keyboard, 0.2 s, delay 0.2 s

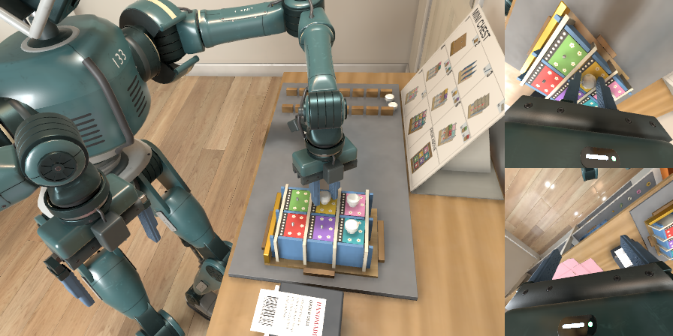R -236 449 312, 0 100 0, 60 0 80, 110. L 77 601 548, 1 100 -1, 94 0 33, 29. Base. Camera 706, -8 68 73, 99 11 0

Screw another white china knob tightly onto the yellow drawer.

L> q2 z10
